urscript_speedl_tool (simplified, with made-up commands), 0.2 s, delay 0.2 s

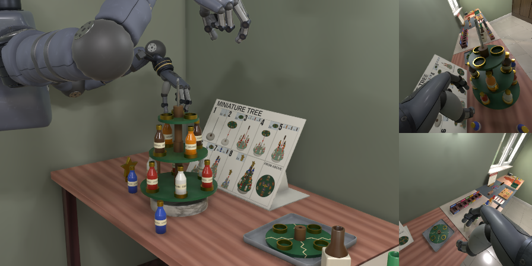R 57 76 1081, 18 90 39, 91 0 -42, 43, tips 14 18 124, 24 75 125, 6 76 125, -10 40 66, -22 39 60. L -86 360 1619, -9 98 -19, -85 3 53, 42, tips 15 -18 124, 24 -76 126, 6 -75 125, -10 -41 64, -22 -39 58. Base. Camera 1409, 0 26 97, 100 0 0

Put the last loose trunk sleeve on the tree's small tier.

right: speedl(in_tool([0.000, 0.000, 0.000, 0.00, 0.00, 0.00]), a=5)
right: rq_move(142)
right: set_thumb([0.000, 0.000, 0.000])
right: set_index([0.000, 0.000, 0.000])
right: set_middle([0.000, 0.000, 0.000])
right: set_ring([0.000, 0.000, 0.000])
right: set_little([0.000, 0.000, 0.000])
left: speedl(in_tool([-0.089, 0.167, 0.212, -0.05, -0.29, 0.44]), a=5)
left: rq_move(143)
left: set_thumb([0.000, 0.000, 0.000])
left: set_index([0.000, 0.000, 0.000])
left: set_middle([0.000, 0.000, 0.000])
left: set_ring([0.000, 0.003, 0.006])
left: set_little([0.000, 0.000, 0.000])
set_base([0.000, 0.000, 0.00])
